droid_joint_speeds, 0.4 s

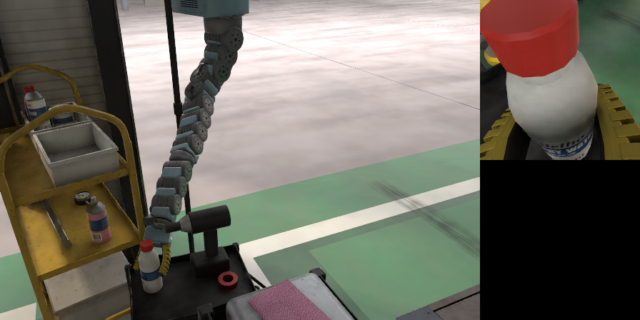R joints 83 17 -17 4 -17 -5 -13, 624 -638 773, 59 -61 -54, -67 -73 9, 56. Torso joints 241. Base. Camera 1531 -939 1590, -73 52 -44, 59 81 -2

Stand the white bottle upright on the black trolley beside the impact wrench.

[-0.01, 0.00, 0.01, -0.01, 0.00, 0.01, 0.01, 0.49, 0.000, 0.000, 0.000, 0.000]
